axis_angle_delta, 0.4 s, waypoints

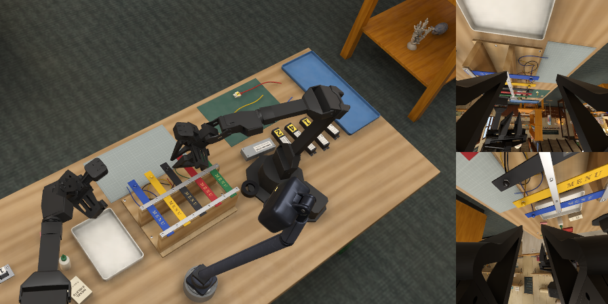R 274 -157 1020, 38 55 -74, -82 57 0, 25. L 352 72 991, -7 -58 -81, 99 -12 1, 66. Camera -257 546 2343, 27 -52 -81, -76 -63 15

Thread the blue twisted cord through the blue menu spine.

done
